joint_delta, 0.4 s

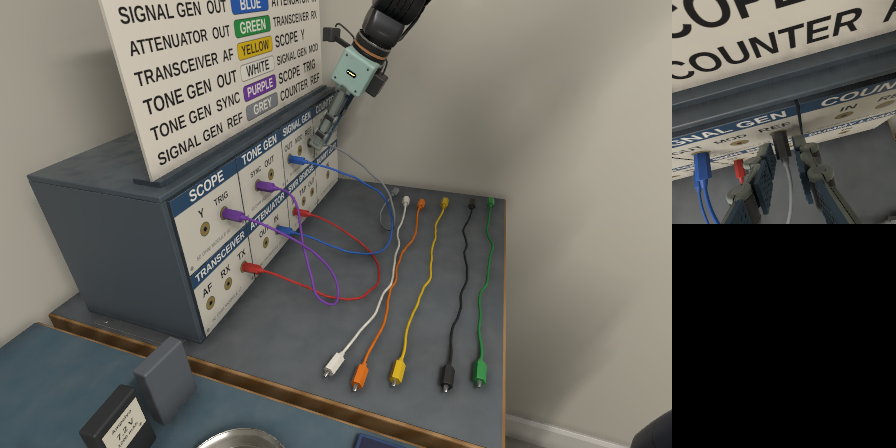R joints 4 48 -17 78 49 38 -66, 738 -112 180, 49 15 -86, 30 -95 1, 22. Torso joints 443. Camera 235 477 440, 54 -67 -51, -79 -62 -3

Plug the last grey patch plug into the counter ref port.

R490449486545489497517501
